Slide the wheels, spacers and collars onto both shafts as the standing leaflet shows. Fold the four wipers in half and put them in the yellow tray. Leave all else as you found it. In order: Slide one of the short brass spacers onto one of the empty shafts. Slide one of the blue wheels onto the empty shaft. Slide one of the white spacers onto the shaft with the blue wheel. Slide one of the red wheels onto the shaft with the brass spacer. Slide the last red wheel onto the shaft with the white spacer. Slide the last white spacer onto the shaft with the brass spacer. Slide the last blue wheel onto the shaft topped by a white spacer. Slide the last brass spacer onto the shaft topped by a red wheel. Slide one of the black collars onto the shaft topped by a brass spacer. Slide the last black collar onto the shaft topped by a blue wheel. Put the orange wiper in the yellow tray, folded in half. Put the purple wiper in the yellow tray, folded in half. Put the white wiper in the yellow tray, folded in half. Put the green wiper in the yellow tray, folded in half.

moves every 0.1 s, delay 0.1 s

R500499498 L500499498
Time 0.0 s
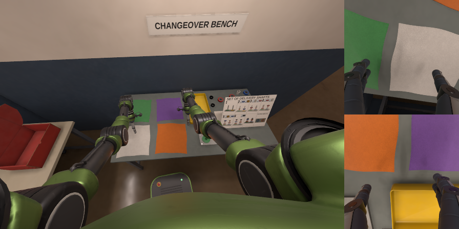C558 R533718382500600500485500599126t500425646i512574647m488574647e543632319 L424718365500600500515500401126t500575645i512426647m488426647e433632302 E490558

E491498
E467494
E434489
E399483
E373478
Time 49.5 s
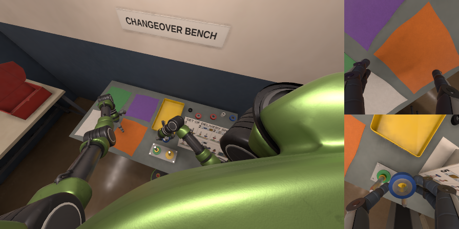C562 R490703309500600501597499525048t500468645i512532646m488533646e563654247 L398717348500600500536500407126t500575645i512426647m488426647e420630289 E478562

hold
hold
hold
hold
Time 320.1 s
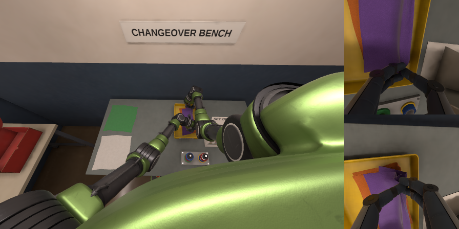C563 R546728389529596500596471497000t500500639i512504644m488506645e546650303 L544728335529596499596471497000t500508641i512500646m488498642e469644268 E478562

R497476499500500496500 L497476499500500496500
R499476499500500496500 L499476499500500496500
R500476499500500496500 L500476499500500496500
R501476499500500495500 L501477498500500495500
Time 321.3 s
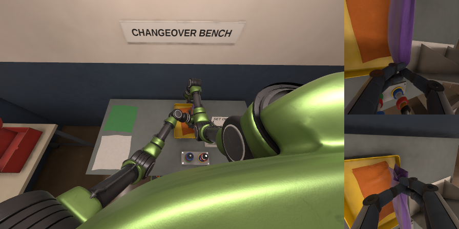C563 R549710389543590499590457497000t500500639i512504644m488506645e545650302 L547710335543590499590457497000t500508641i512500646m488498642e464648263 E478562

hold
hold
hold
hold
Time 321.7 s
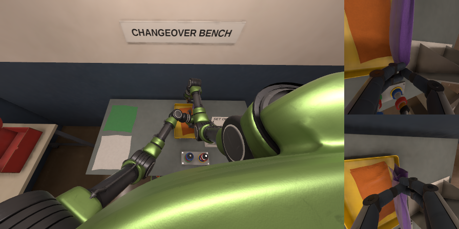C563 R549710389544590499590456497000t500500639i512504644m488506645e545650302 L547710335544590499590456497000t500507641i512500646m488498642e464648263 E478562

hold
hold
hold
R499502499 L499503499
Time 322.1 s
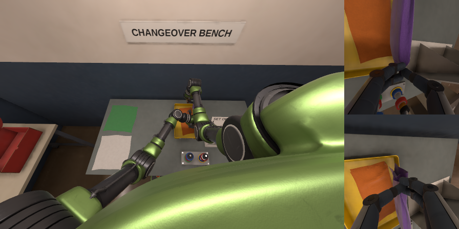C563 R549710389544590499590456497000t500500639i512504644m488506645e544650302 L547710335544590499590456497000t500508641i512500646m488498642e464648263 E478562

R498506499500500499500 L498506499
R496511499 L496512499500500499500
R494514499500500498500 L494514499500500498500
R491516498500500497500 L490517499500500497500
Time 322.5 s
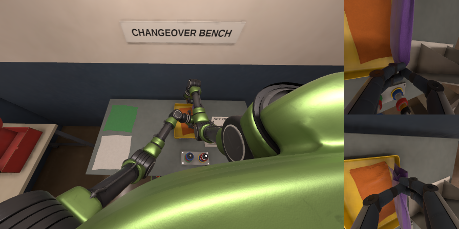C563 R548712389544590499590456497000t500500639i512504644m488506645e544650303 L547712335544590499590456497000t500507641i512500646m488498642e464647264 E478562

R488516499501500497500 L488516499500500497500
R485514498501500497500 L485515498500500497500m500510495
R484512499501500496500 L484513498500500496500
R484511499500500496500 L483512498500500496500
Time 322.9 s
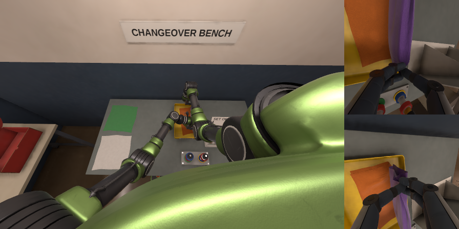C563 R544718389547588499588452497000t500500639i512504644m488506645e542650303 L543718335547588498588453497000t500507641i512500646m488498642e463647264 E478562

R483511499500500496500 L483511499500500496500
R482511499500500497500 L482510499500500496500
R481510499500500497500t500516491 L482510499500500496500
R481509499500500497500 L481510499500500497500
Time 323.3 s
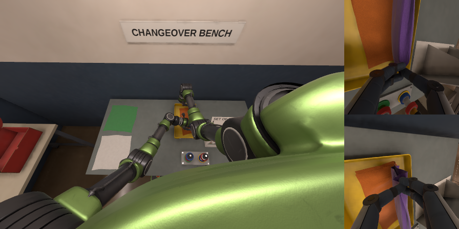C563 R540721389551586498586449497000t500500639i512504644m488506645e540649305 L538721335551586498586449497000t500507641i512500646m488498642e461648264 E478562

R481508499500500496500 L481509498500500497500
R481508499501500496500t500516490i500484491 L481508498500500497500
R480507499501500496500m500481490 L480508499500500496500
R480507498501500497500 L480507499500500496500
